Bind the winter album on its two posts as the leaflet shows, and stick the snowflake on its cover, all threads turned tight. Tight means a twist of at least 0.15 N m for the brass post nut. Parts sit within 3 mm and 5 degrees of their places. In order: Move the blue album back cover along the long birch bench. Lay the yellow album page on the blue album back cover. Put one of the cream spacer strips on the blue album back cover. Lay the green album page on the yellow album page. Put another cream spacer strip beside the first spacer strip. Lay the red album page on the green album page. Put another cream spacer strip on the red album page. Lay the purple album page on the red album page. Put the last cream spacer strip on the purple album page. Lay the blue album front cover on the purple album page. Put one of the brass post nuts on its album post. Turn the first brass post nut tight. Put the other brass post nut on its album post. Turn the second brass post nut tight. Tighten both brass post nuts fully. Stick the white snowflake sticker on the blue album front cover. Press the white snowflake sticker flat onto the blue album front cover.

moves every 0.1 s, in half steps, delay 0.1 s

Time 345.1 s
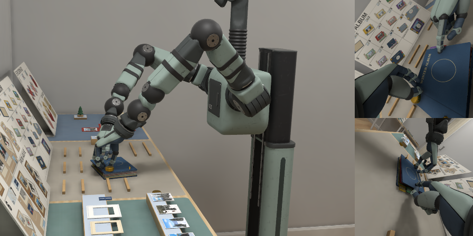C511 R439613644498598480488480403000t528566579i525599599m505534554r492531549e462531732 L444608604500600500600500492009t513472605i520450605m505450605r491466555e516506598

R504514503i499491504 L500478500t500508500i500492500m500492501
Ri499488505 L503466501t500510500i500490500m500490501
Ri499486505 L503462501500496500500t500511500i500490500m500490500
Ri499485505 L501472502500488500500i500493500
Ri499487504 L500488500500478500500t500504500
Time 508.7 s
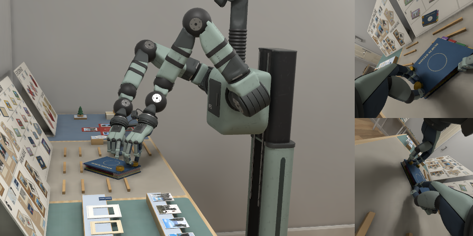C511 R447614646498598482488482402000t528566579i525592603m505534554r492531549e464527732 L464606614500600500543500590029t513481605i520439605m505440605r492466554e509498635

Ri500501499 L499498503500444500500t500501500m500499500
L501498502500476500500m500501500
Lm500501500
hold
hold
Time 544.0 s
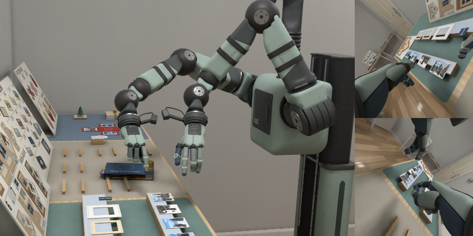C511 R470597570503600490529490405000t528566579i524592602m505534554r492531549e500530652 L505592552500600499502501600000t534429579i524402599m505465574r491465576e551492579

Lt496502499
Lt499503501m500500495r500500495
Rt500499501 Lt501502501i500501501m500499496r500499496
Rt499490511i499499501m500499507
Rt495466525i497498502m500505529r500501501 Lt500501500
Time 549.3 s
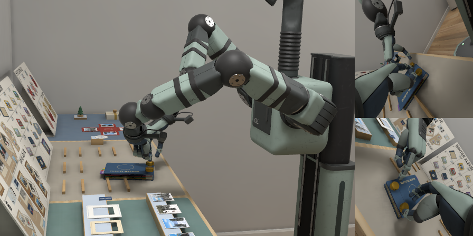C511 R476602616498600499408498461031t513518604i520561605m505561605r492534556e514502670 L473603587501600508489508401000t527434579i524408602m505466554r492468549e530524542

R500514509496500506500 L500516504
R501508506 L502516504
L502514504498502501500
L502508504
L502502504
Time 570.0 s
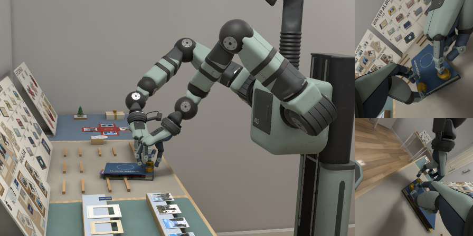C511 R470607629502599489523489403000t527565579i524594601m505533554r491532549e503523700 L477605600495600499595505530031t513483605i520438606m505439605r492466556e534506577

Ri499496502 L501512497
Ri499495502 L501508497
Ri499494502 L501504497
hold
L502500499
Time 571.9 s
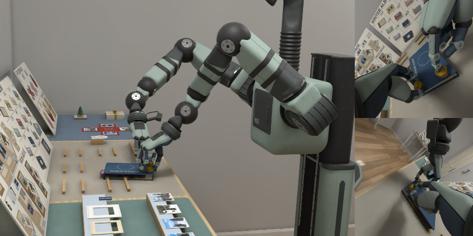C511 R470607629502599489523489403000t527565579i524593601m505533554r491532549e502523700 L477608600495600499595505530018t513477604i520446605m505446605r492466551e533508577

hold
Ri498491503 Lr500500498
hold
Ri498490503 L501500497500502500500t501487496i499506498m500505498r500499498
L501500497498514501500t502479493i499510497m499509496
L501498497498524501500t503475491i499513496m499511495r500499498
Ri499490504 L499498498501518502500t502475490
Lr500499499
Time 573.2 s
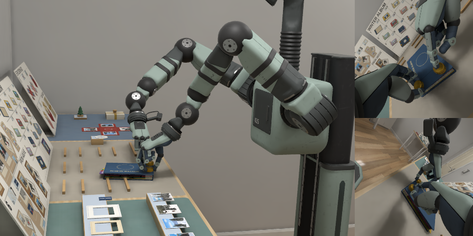C511 R470607629502599489523489403000t527565579i524593602m505533554r491532549e503523700 L477608600495600499599505514016t514476604i521447605m505448605r491464547e533507572

L499498498500518500500t500473489
hold
Ri499492502
hold
L502498499500504500500t499471488i497515494m500511495
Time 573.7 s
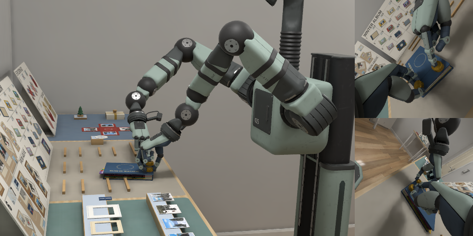C511 R470607629502599489523489403000t527565579i524592602m505533554r491532549e503522700 L477608600495600499600505507016t515476604i521447605m505448605r491464547e533507570

Ri499492502 L502498499500514500500t499471487
Ri499491502 L502498499501524502500m500512494
L502498499501520502500t499471487i497516494
R503512501
Ri499491502
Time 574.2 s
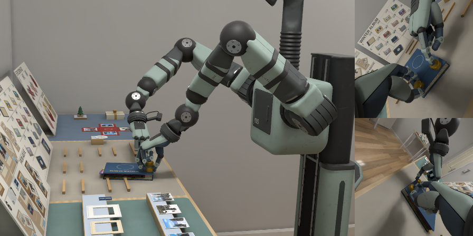C511 R470607629502599489523489403000t527565579i524592602m505533554r491532549e503522700 L477608600494600500600506494016t514476604i521447605m505448605r491464547e534507565

Ri499490502
L500498500500502500500t499470487m500513494
L500498500500514500500t499469486i497517493
Ri499490503 L502498499500524500500
L502498499500518500500m500514493
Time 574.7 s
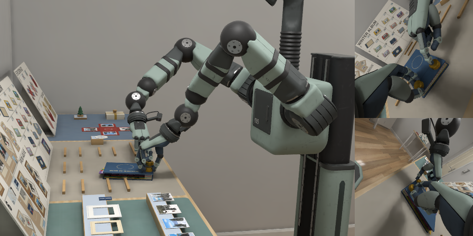C511 R470607629502599489523489403000t527565579i524592601m505533554r491532549e502523700 L477608600494600501599506486016t514476604i521447605m505448605r491464547e534507562

L502498499500508500500
hold
hold
L502498499500514500500e500508476
Ri498491504 L502498499500526500500t499468485i496518493
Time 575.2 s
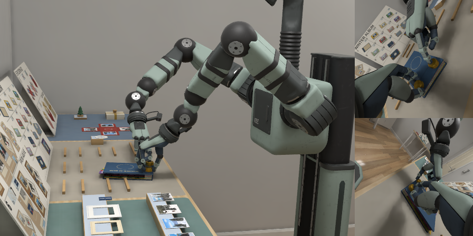C511 R470607629502599489523489403000t527565579i524592601m505533554r491532549e503523700 L477608600495600501598505480016t514476604i521447605m505448605r491464547e534507559

L502498499500522500500
Ri498490504
Ri499491503
hold
Ri499491503 L503498501500502500500
L503498501500512500500t498467484i497519492
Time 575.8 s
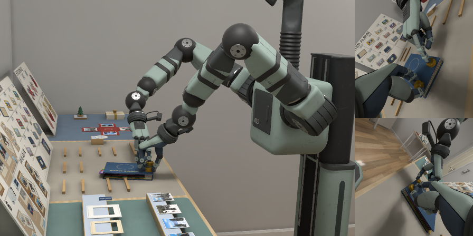C511 R470607629502599489523489403000t527565579i524592602m505533554r491532549e503523700 L476608600495600501596505471016t515476604i520446606m505448605r491464547e534508556

L502498499500522500500
hold
Ri498492503 L504498498500508500500
hold
hold
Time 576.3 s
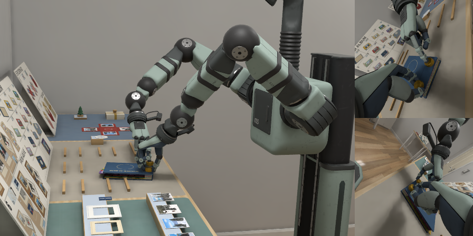C511 R470607629502599489523489403000t527565579i524592602m505533554r491532549e503523700 L477608600495600502592505461016t515475604i518446606m505448605r491464547e535509553

Ri499493502 Lt498475490i499516494m500511495
Lt498491498i500505499m500504499
Lt500501500i500499500m500499500
hold
Ri498492502 Lt499500500i499500500m500499500
Lt499501500i499500500
Lt499503500i499498500m500498500
Lt498506499i500494499m500493499r500501502
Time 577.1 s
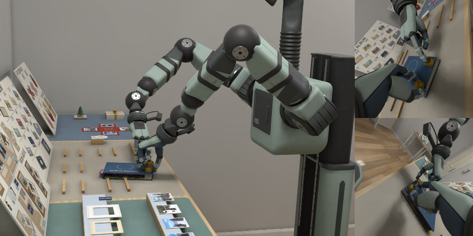C511 R470607629502599489523489403000t527565579i524592602m505533554r491532549e503523700 L477607600495600502592505461021t516478605i518443606m505445606r491464547e535509553

Lt498508500i501491499m501489499r500501504
Lt498506500i501494499m501491499r500501505
Li501498500m500497500r500501505
Lt499501500r500501504
L500498500r500501503
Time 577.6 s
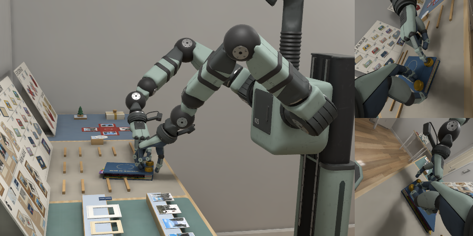C511 R470607629502599489523489403000t527565579i524592602m505533554r491532549e503523700 L477607600495600502592505461038t513486604i519435605m505435605r492466553e535509553

L500486500
R503510501 L501470497r500500501
R503500501 L505454487500496500500r500500501
R503484501i499491503 L509446473500490500500
R502464499 L515452444500482500500
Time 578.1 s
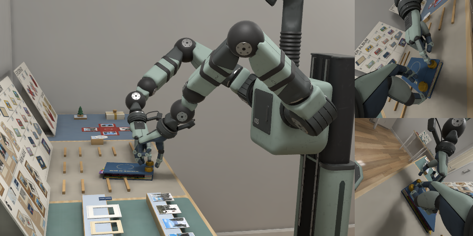C511 R470606629502599490523490403000t527565579i523590602m505533554r491532549e503521700 L477601599495600502593505463038t513486604i519436605m505436605r492466555e541504552

R504448498i500497501 L522462416499474498500
R505452497i501505498 L528470400501470497500
R504464498i501507498 L529472398501468497500
R501480497i501506498 L526472397501468497500
L524470398498468496500
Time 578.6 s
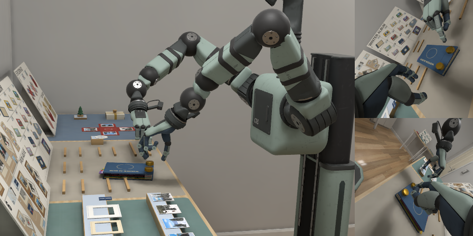C511 R470596629502600492523491403000t527565579i524590603m505533554r491532549e507516700 L483592576497600501599504487037t513486604i519436605m505436605r492466556e556498540

L526470397498468496500e556496460
Ri500501500 L527470399499468498500
L525474408501472497500
L520478422501476497500
L514484442499482498500
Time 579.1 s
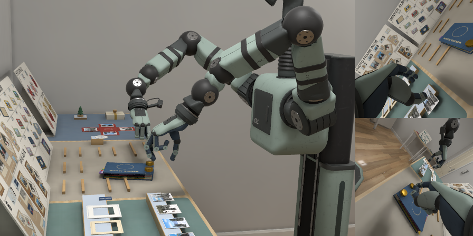C511 R470596629502600492523492403000t527565579i524592602m505533554r491532549e507516700 L489584550499600501599501514037t513486604i519436605m505436605r492466556e570497531

L511488462499488498500
L505492482499494498500
hold
L503500501
L503500501
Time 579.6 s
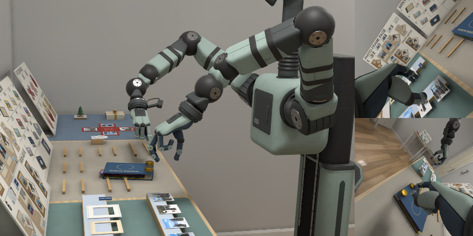C511 R470596629502600492523492403000t527565579i524592602m505533554r491532549e507516700 L491582543500600501598500522037t513486604i519436605m505436605r492466556e573497530

hold
hold
R501498502 L501498502
R502498504
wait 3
Rt500499502
Rt499487513i497499501m500501501
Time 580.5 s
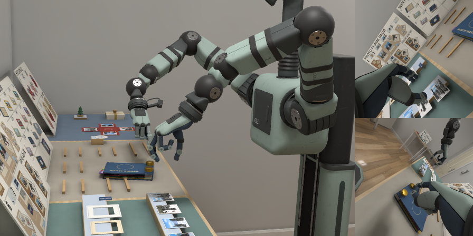C511 R470596629502600492523492403000t527565579i524592602m505533554r491532549e507516700 L490582543500600501598500521037t513486604i519436605m505436605r492466556e573497530

Rt495463525i493498501m500501504r500500502
Rt490440524i491497502m500502506r500501504
Rt488439512i493497501m501501505
Rt489456500i495498501m501501504r500501504
Rm500502503r500501503
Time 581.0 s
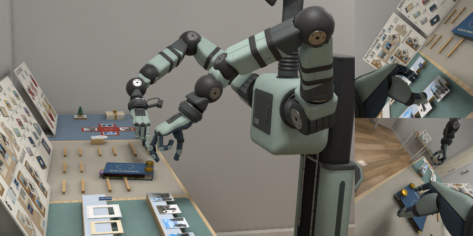C511 R470596629502600492523492403051t516498606i514589604m505535560r491533553e507516700 L490582543500600500598500521037t513486604i519436605m505436605r492466556e573497530

hold
hold
hold
R497500508500506500500t500503501i500497501
R491500518500512500500t500507501i500494501
R482500533500520500500t500509498i500491498
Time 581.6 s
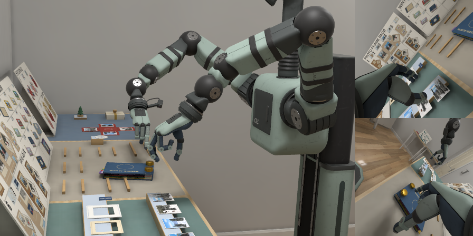C511 R469596630502600492520492402058t513491604i513587604m505537562r491533555e507516702 L490582543500600501598500521037t513486604i519436605m505436605r492466556e573497530

R475500545500526500500t500511493i500490494
R469502555502532499500t500511488i500490489
R465502561502536499500t500509489i500493491
R464502564500538500500t500503500i500496499r500500499
R464500564501540502500t500500498i500500499r500501500
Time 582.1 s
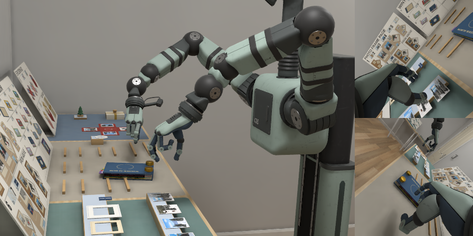C511 R461597643500600492493492401034t513508593i513571595m505537562r491533555e511517711 L490582543500600501598500521037t513486604i519436605m505436605r492466556e573497530

R463500562503540501500t500501498i500499498e516510534
R463500562502538499500t500502498i500498498
R463502562500538500500t500505499i500495498m500500497r500500498 L503500501
R463502562502540499500t500500499i500500499m500499500r500499500
R463500562503540501500t500501499i500499500
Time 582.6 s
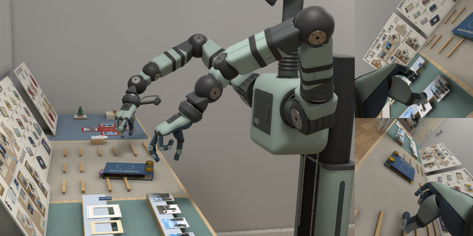C511 R451597659498600493459493409029t513511593i513568593m505537561r491534554e516520719 L491582543500600501598500521037t513486604i519436605m505436605r492466556e573497530

R463500562503538501500t500498498i500502498m500500502
R463502562500538500500t499500500i500500499
R461500563500540500500t500503500i501497499m500500498r500501498
R463500562502538499500t500499500i500501500m501500500r500501500
R464500564502538499500t500499499m500500501r500500501 L502498499
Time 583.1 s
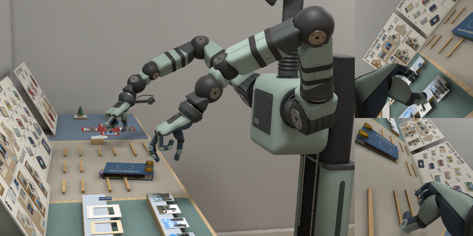C511 R440598676496600495429494430028t513511592i513567592m505536561r491534554e518521722 L491582544500600500598500521037t513486604i519436605m505436605r492466556e573497530

R463500562502538499500m500500501
R463502562500540500500
R462502560500540500500
R465502561502538499500
R468498553502534499500
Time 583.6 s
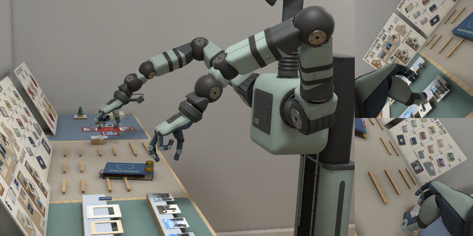C511 R430599693497600497409496459031t513510591i513570592m505536562r491534556e516523722 L490582544500600500598500521037t513486604i519436605m505436605r492466556e573497530

R473500546502530499500
R482508531501522502500
R491514518501512502500
R497510508
R501502502
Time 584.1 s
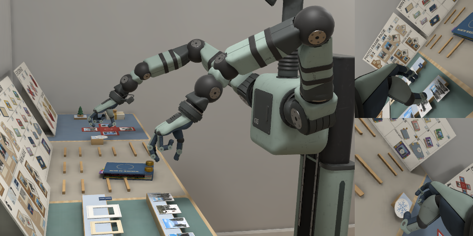C511 R424601702496600499403496478031t513510591i513570592m505536562r491534556e514524721 L490582544500600500598500521037t513486604i519436605m505436605r492466556e573497530

hold
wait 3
R503498496
hold
hold
hold
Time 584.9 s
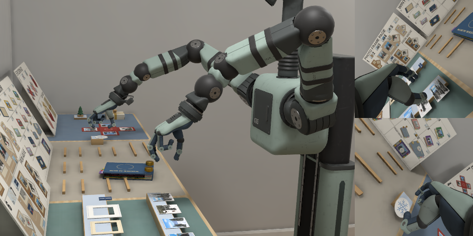C511 R424601702496600499403496478031t513510591i513570592m505536562r491534556e514524721 L490582544500600500598500521037t513486604i519436605m505436605r492466556e573497530

R503508501
R503520501
R502530504
R502530504e491524504
R503526501
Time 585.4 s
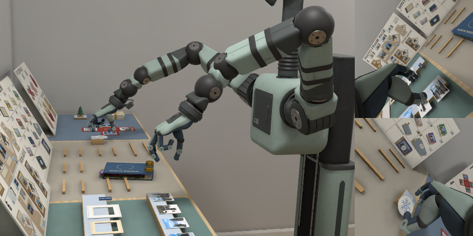C511 R424607702496600499403496477031t513510591i513570592m505536562r491534556e512528721 L490582544500600500598500521037t513486604i519436605m505436605r492466556e573497530

R503518501
R502508499
R502502499
hold
hold
hold
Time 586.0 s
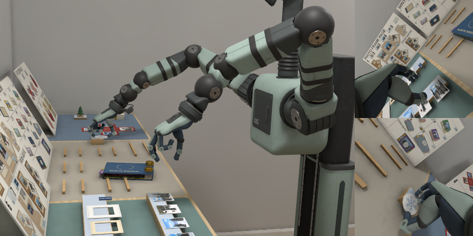C511 R424610702496600499403496478031t513510591i513570592m505536562r491534556e512529722 L490582544500600500598500521037t513486604i519436605m505436605r492466556e573497530

R502500499
hold
R502500499
R502500499
R502502499
hold
